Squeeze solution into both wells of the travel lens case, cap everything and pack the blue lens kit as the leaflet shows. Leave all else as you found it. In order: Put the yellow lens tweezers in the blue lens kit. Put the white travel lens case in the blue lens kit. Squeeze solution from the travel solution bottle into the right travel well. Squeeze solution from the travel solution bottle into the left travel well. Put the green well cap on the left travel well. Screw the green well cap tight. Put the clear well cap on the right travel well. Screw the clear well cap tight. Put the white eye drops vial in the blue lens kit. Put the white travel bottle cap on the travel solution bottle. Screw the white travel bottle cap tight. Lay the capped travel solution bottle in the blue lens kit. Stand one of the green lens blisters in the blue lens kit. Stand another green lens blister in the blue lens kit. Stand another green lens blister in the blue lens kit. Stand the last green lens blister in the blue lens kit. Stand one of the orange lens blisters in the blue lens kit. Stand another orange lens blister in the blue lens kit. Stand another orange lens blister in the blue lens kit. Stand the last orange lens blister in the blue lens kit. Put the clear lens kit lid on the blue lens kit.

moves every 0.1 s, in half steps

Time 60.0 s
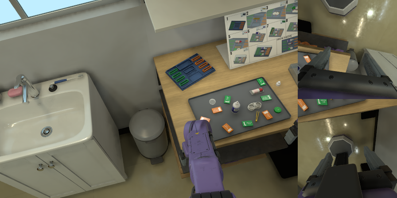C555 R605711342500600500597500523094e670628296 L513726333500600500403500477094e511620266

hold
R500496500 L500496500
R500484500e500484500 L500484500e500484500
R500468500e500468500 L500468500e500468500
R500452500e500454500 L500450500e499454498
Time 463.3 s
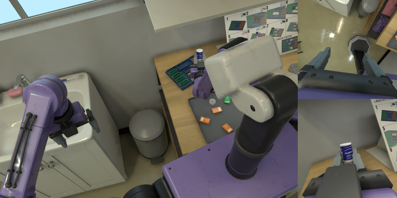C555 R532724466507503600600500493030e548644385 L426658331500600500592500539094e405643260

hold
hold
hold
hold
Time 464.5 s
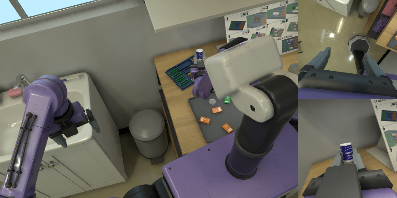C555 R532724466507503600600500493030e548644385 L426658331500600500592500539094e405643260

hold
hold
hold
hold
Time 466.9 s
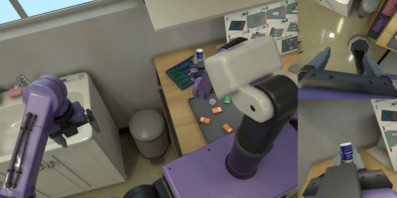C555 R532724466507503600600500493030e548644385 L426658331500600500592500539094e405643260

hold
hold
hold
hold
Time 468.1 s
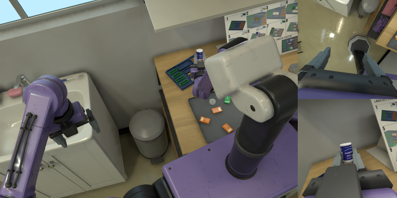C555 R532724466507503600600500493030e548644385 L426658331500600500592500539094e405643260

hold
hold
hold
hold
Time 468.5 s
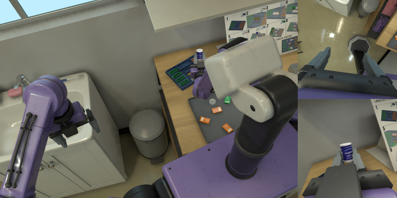C555 R532724466507503600600500493030e548644385 L426658331500600500592500539094e405643260

hold
hold
hold
hold
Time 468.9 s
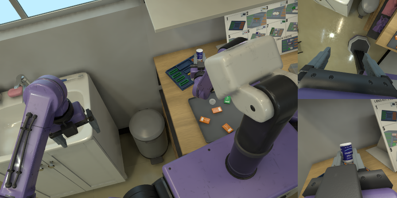C555 R532724466507503600600500493030e548644385 L426658331500600500592500539094e405643260

hold
hold
hold
hold
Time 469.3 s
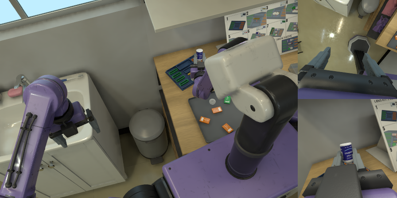C555 R532724466507503600600500493030e548644385 L426658331500600500592500539094e405643260

hold
hold
hold
hold
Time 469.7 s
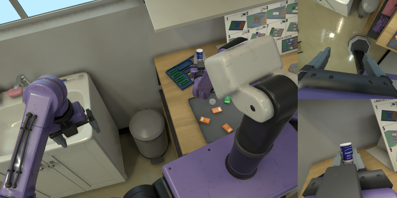C555 R532724466507503600600500493030e548644385 L426658331500600500592500539094e405643260

hold
hold
hold
hold
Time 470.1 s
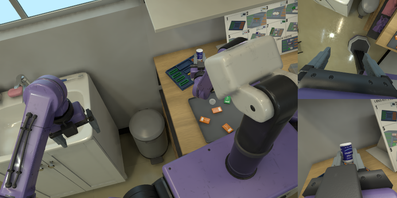C555 R532724466507503600600500493030e548644385 L426658331500600500592500539094e405643260

hold
hold
hold
hold
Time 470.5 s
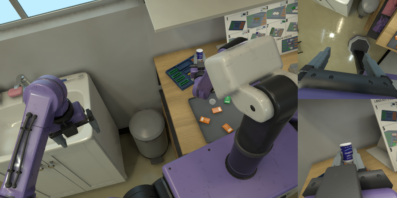C555 R532724466507503600600500493030e548644385 L426658331500600500592500539094e405643260

hold
hold
hold
hold
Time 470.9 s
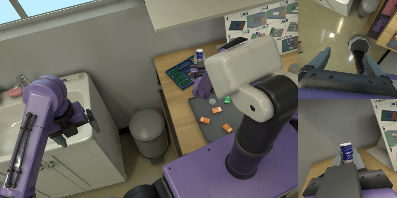C555 R532724466507503600600500493030e548644385 L426658331500600500592500539094e405643260

hold
hold
hold
hold
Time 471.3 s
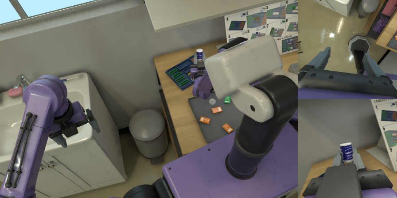C555 R532724466507503600600500493030e548644385 L426658331500600500592500539094e405643260

hold
hold
hold
hold
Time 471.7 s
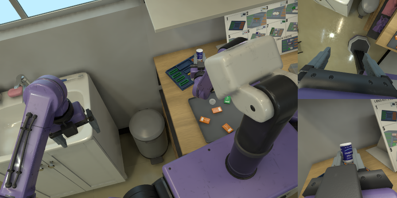C555 R532724466507503600600500493030e548644385 L426658331500600500592500539094e405643260

hold
hold
hold
hold
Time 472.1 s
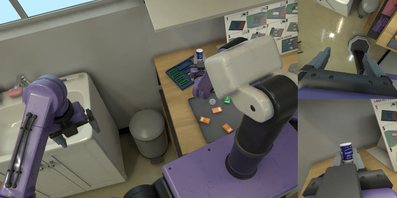C555 R532724466507503600600500493030e548644385 L426658331500600500592500539094e405643260

hold
hold
hold
hold
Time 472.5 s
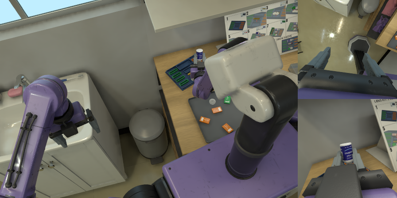C555 R532724466507503600600500493030e548644385 L426658331500600500592500539094e405643260

hold
hold
hold
hold
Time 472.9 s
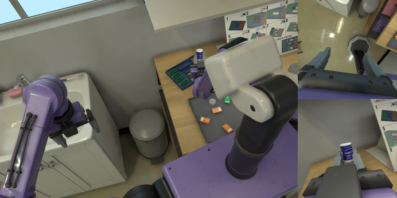C555 R532724466507503600600500493030e548644385 L426658331500600500592500539094e405643260

hold
hold
hold
hold
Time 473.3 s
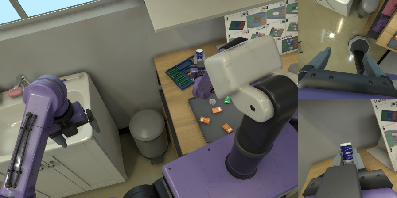C555 R532724466507503600600500493030e548644385 L426658331500600500592500539094e405643260

hold
hold
hold
hold
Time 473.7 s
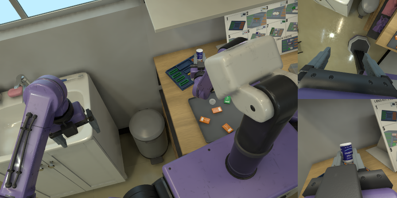C555 R532724466507503600600500493030e548644385 L426658331500600500592500539094e405643260

hold
hold
hold
hold
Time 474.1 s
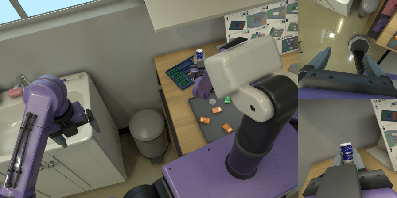C555 R532724466507503600600500493030e548644385 L426658331500600500592500539094e405643260

hold
hold
hold
hold
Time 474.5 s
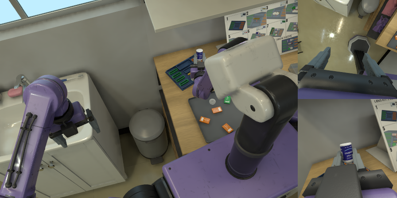C555 R532724466507503600600500493030e548644385 L426658331500600500592500539094e405643260

hold
hold
hold
hold
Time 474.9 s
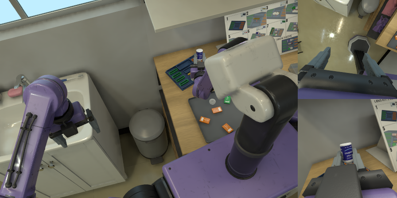C555 R532724466507503600600500493030e548644385 L426658331500600500592500539094e405643260

hold
hold
hold
hold
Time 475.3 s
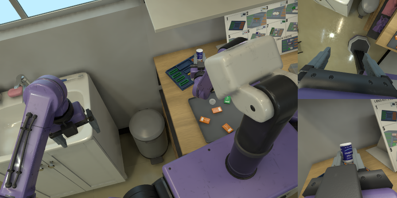C555 R532724466507503600600500493030e548644385 L426658331500600500592500539094e405643260

hold
hold
hold
hold
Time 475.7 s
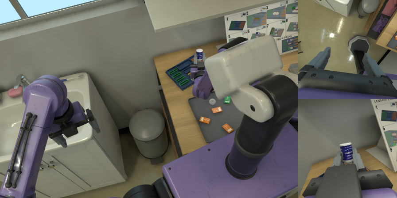C555 R532724466507503600600500493030e548644385 L426658331500600500592500539094e405643260

hold
hold
hold
hold
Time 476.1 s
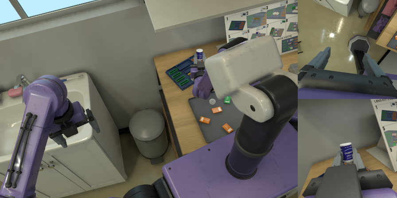C555 R532724466507503600600500493030e548644385 L426658331500600500592500539094e405643260

hold
hold
hold
hold
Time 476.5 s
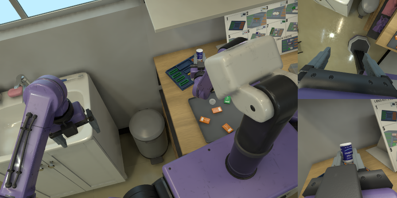C555 R532724466507503600600500493030e548644385 L426658331500600500592500539094e405643260

hold
hold
hold
hold
